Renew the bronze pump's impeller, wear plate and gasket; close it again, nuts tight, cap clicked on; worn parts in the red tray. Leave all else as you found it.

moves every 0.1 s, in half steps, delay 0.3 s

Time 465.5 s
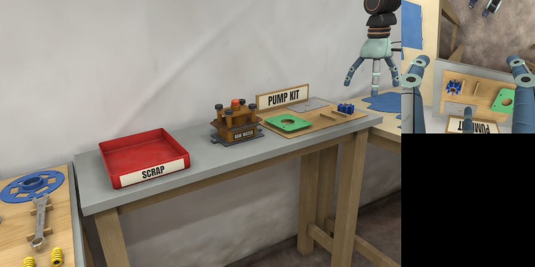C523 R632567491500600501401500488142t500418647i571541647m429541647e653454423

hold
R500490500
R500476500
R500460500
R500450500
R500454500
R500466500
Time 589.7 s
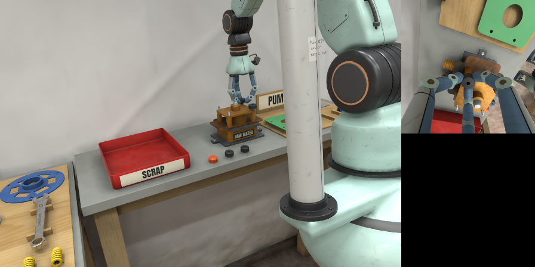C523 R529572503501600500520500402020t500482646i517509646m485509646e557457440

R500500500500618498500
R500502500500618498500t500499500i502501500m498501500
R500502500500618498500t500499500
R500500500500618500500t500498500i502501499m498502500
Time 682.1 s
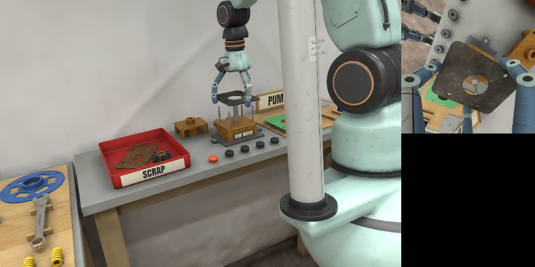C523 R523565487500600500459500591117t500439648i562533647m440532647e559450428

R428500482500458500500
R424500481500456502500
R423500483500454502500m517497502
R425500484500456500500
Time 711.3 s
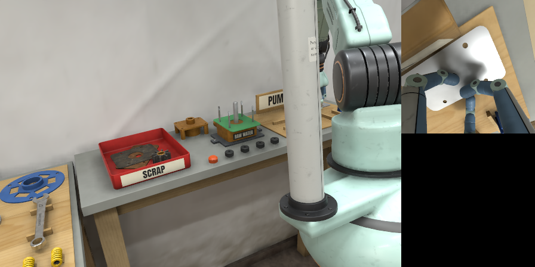C523 R608600544507600503581497442026t500475632i493496620m477519632e588487473

R500500500
R500492500
R500486500t500513492i501501501m514480488
R500478500t500509494i505503505m508482492
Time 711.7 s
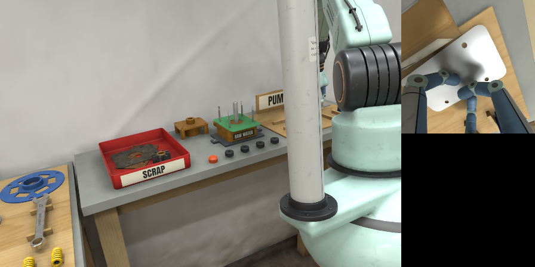C523 R608600544506600503581497442026t500476633i492495621m479520633e588487473

R500472500t500511493m508482492
R500458500t500513491i502501502m509481491
R496446496t500515489i498499497m511482489
R486452478t500517488i495497495m513482488
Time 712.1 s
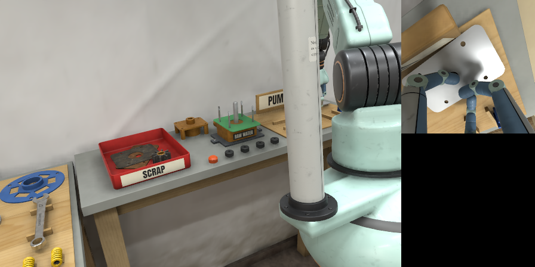C523 R608597544507600503581496442024t500475635i494497623m479518632e588486472

R474468461t500518487m514481487
R465484450m513481488
R462492443498502500500i499499500
R460496441
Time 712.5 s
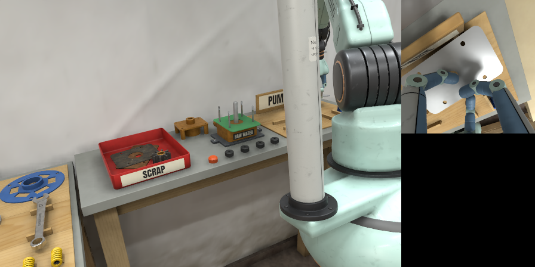C523 R606587541507600503581496442025t500474635i493496622m479518632e586479468

R460498441500500500500
R460498443m512480489
R460498443
R460498441
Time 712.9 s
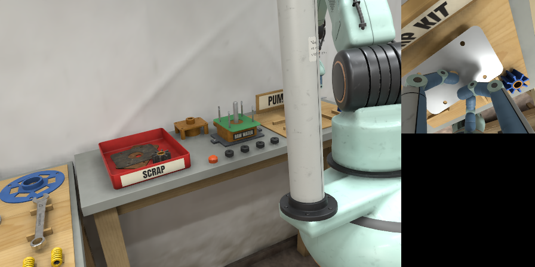C523 R598586529507600503581496441026t500474635i491495621m479518632e582471461

R460498441
R462498443500502500500t500518486m511479490
R462498443
R462498443
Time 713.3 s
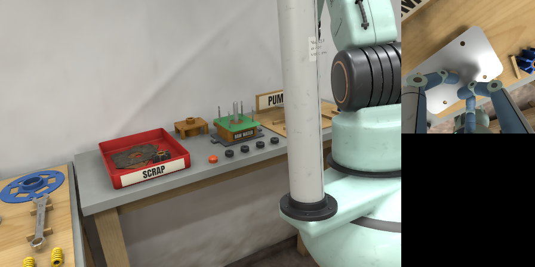C523 R589586516507600503581496442026t500474635i491495621m479518632e577464454

R464502448
R474518461
R485534476
R493538491
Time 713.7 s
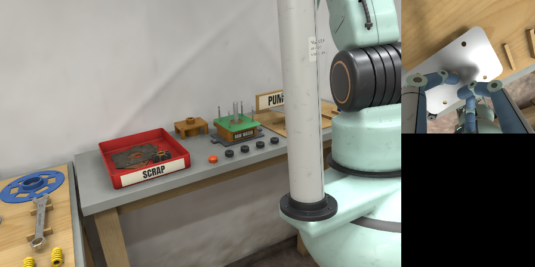C523 R581586504508600503581496441027t500475635i491495621m478518633e573458446

R498532498
R500524500500500502500
R500516500
R500508500m512477487
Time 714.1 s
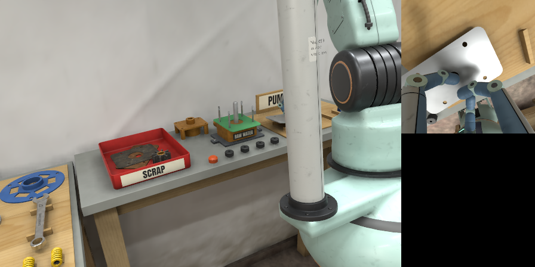C523 R577593499508600503581496441027t500475634i491495621m478518634e571459447

hold
hold
R500502500t500509495m508488494
Rt500501500m501500500
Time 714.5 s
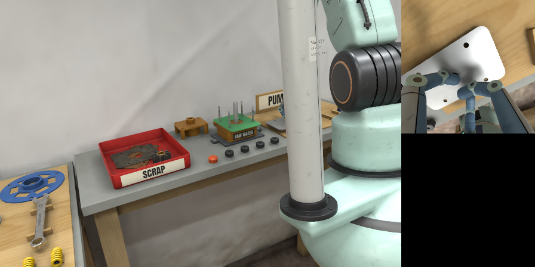C523 R577596499507600503581496441027t500476633i491495621m477519634e571461450

Rt500498503i502501500m498501500
Rt500496506i504502501m496502500
Rt500492508i513508504m493502501
Rt500487508i526515509m496499499
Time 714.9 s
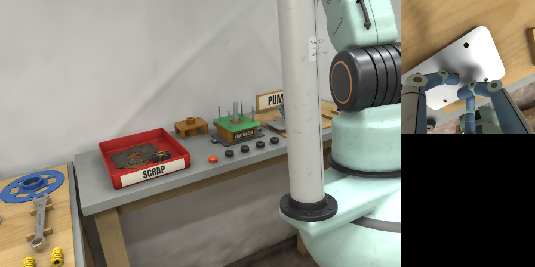C523 R577597499507600503581496441027t500475634i491495621m477519634e571461451

Rt500484506i528517509m499497499
Rt500484502i524514507m501496498
Ri514508504
Rt500489499i507504502
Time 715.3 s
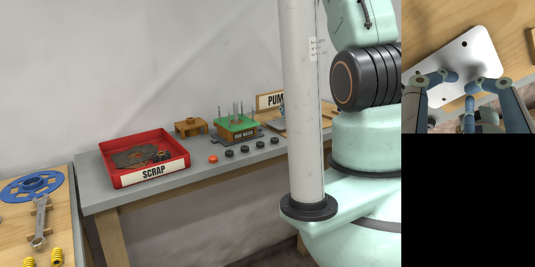C523 R578596499506600503581497441031t500472640i507504627m472519634e572461450

Rt500491500
Rt500493500i502501501
R500498500t500494501
R500484500
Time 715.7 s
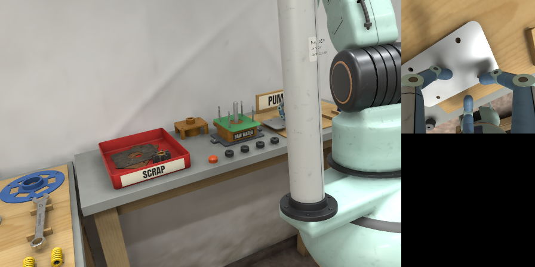C523 R578596499506600504581497441051t500461639i525515632m473516633e572461450

R498466500t500499500
R498452500t500506500
R500452500t500510497
R502464500t500512494
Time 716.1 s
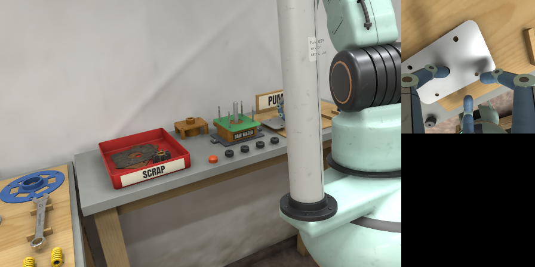C523 R578594499507600503581496441056t500454640i526515633m473516633e572460449

R500478500t500510494
hold
hold
hold
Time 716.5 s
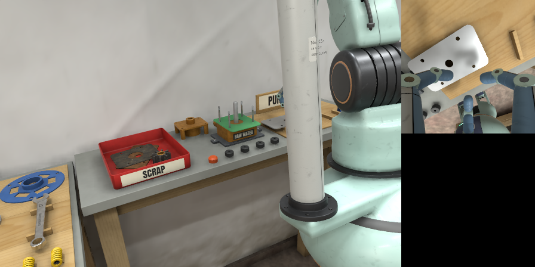C523 R578585499507600503581496441049t500465635i526515633m473516633e572456443

Rt500498502i502501502m498500502
Rt500487509i511507509m489506509
Rt500469515i527516515m473515515
Rt500459512i536521512m464521512
Rt500462504i533519505m468519505
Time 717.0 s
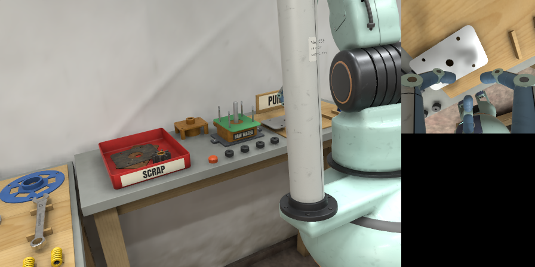C523 R577584499507600503581496441048t500468634i527516634m472516634e572455442

Ri521512499m479512499
hold
hold
Rt500499500
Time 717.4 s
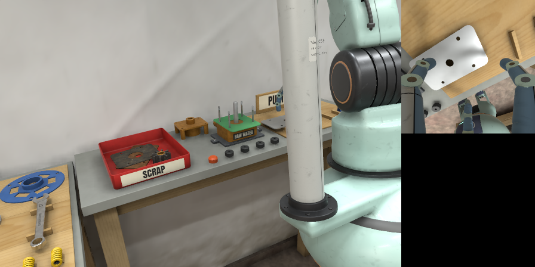C523 R577584499507600503581496441135t500424648i565538648m435538648e572455442

R496500502498492500500t500507500i496497500m505497500
R490500503498474502500
R479500504496450502500t500506500
R469500505494428503500t500501500i499499500
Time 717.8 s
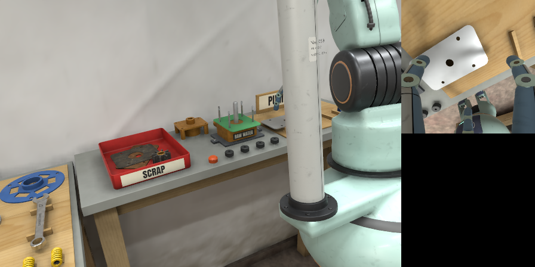C523 R577584499507600503581496441142t500418646i570541647m429541646e572455442

R465500506493416505500t500504502i492496503m508495503
R465500506495412506500t500501500i498499500m502499500
R467500504495420506500t500507502i488493503m513493503
R473500503497438506500t500499499i502501498m498502499
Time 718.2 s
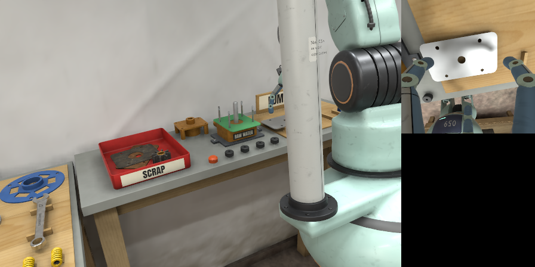C523 R572584500505600501598496480135t500425647i566538647m434538647e571456443

R481506504498458504500t500507501i492495501m509495501
R492514501500476502500t500496499i506503498m494504498
R498514500500490502500
R500508500i506504498
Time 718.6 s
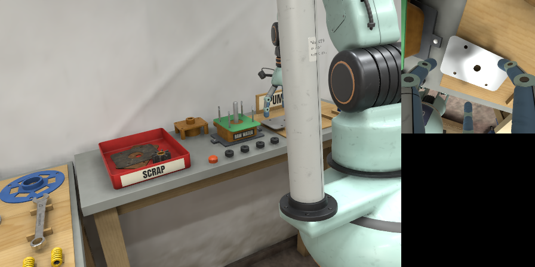C523 R566584501501600500594499533122t500429648i559534648m441534648e569457444

Rt500498499
hold
Rm499500500
R496502504t500506500i497498501m503498501
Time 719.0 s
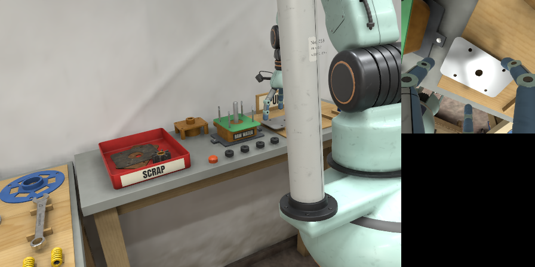C523 R565587501500600500592500540131t500426647i564537647m437537647e568458445

R485508512500502500500t500513502i487492503m513492503
R482522514500504500500t500505501i494496501m505497501
R491538509t500512502i483490502m516491502
R498542504t500499500i498499500m501499500
R500536500t500494499i507504498m494503498
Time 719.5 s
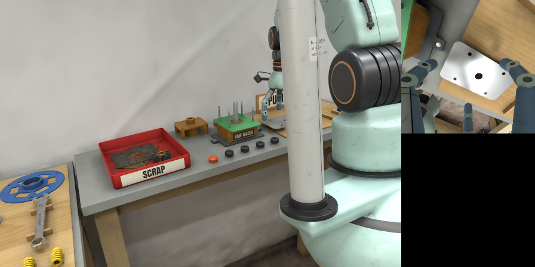C523 R563588503500600500592500539117t500434648i558533648m443533648e568459447

R500524498i511507497m490506497
hold
Rt500498499i506504499
R500502500500500500500t500498499i502501500m499501500
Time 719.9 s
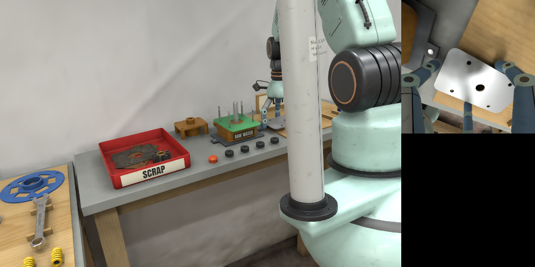C523 R562596504500600500592500538115t500433648i556532648m444532648e567463452

Rt500499499i500500501
Ri499499500
Ri498499500
R500502500
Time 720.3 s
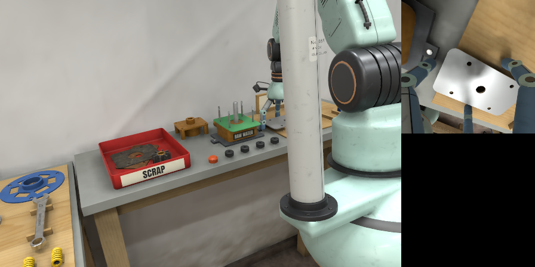C523 R562597504500600500592500538127t500429647i563536646m438536646e567464453

R500504500
R500506500
R500500500
Rt500501501i498499501
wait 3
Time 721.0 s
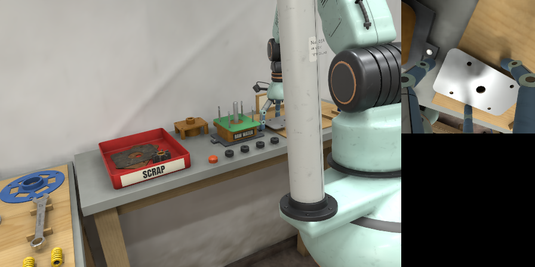C523 R562597504500600500592500538126t500429646i562535646m439536647e567464453

hold
Rt500505500i496497500m504498500
hold
Rm504498500
Rt500504500i496498500m504497500
Ri495498500m504497500
Rt500503500i495498500m504497500
Rt500504500i495497500m504498500
Rt500504500i495497500m504498500
Rt500505500i495497500m504498500
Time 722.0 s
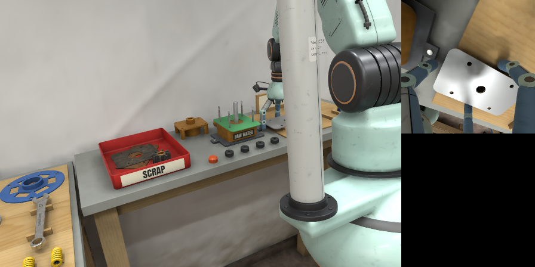C523 R562596504500600500592500538114t500433646i556532646m445532647e567464453

Rt500504500i494497500m505498500
Rt500504500m500500501
Ri498499500m500501500
Rt500503500i499499501
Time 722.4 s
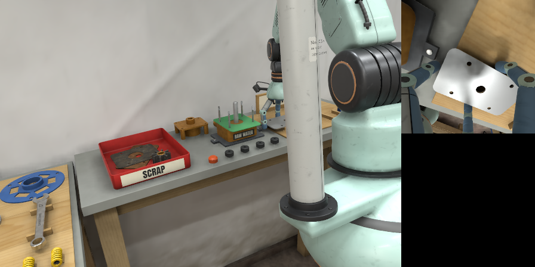C523 R562597504500600500592500538106t500438646i553531646m448530646e567464453

Rt500500501i495497501m504498500
Rt500504501i491494501m509495500
Rt500506500i488493500m511493500
R500498500t500506500m510495500
R500488500
R500474500m510496500
R500454500i489495500
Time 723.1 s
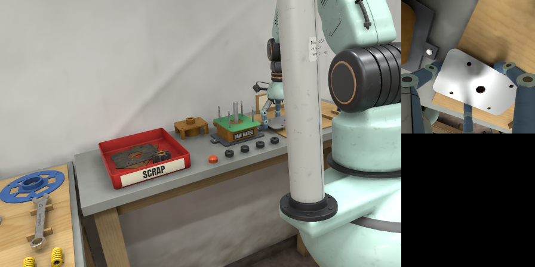C523 R562596504500600500592500538102t500441647i551529646m449529646e567464453

R500434502i489496500
R498414502
R494406497
R485408494
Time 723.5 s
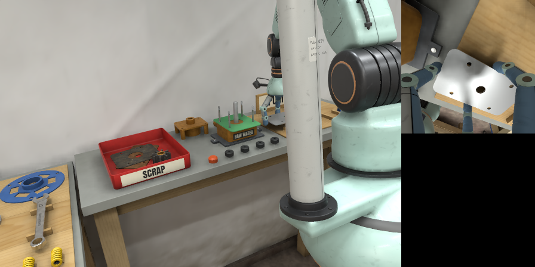C523 R562591503500600500592500538101t500442647i550528646m449528646e567461449

R469416490
R446436482
R424456473500498500500
R413478470
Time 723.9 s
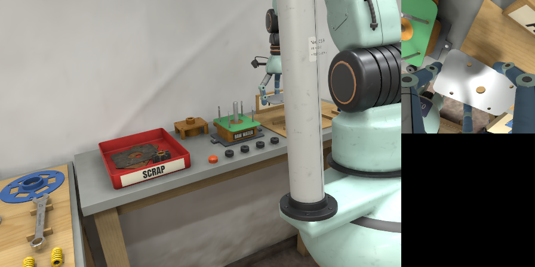C523 R561572503500600500592500538101t500442647i550528646m448528646e568453437

R411494470
R409500470
R411500470
R413498470500498500500m511497500
